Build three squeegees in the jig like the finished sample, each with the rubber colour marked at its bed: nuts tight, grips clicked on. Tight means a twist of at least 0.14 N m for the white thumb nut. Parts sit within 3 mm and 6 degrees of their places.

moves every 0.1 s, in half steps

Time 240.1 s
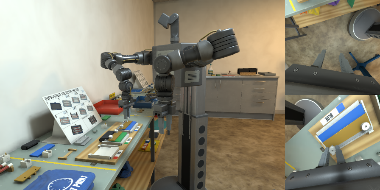C511 R473603568501600500442500418020e437506609 L526585457500600500566500576044e580493442

hold
hold
hold
R499502502
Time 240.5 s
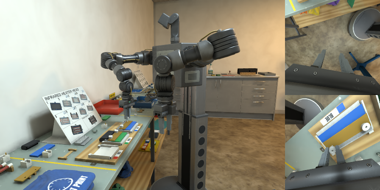C511 R473604568500600500443500418020e437506609 L526585457500600500566500576044e580493442

R499506502
R502510501
R503510499
R501510498
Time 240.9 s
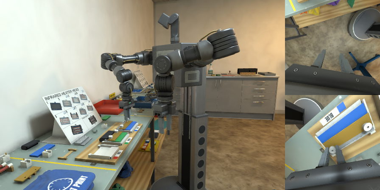C511 R473605568500600500443500418020e437508608 L526585457500600500566500576044e580493442

R500510500
R499508502
hold
hold
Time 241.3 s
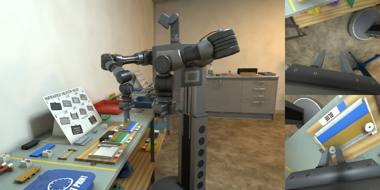C511 R473607568500600500443500418020e437509608 L526585457500600500566500576044e580493442

R500500500500524500504
R500500500500550500500
R500500500500578500500
R500500500500596500500
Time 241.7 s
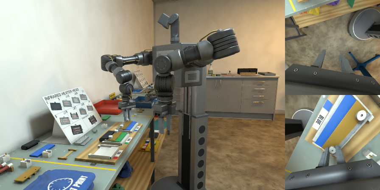C511 R473607568500600500415500447020e437511609 L526585457500600500566500576044e580493442

R500500500500604500500e498508504
R500502500500606500500e498492499
R502502501500606500500
R502502501500608500500
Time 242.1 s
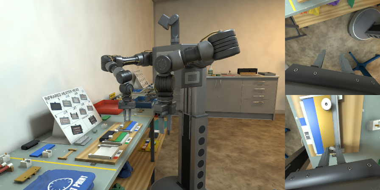C511 R473607568500600500402500521020e437511609 L526585457500600500566500576044e580493442

R502502501500608500500e498504504
R500502500500608500500e503490495
R500502500500608500500
R500502500500608500500e498506504
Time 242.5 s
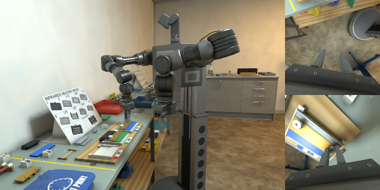C511 R473607568500600500444500583020e437512609 L526585457500600500566500576044e580493442

R500502500500608500500e499506502
R502502501500608500500e503494495
R502502501500606500500
R500502500500606500500e499504502
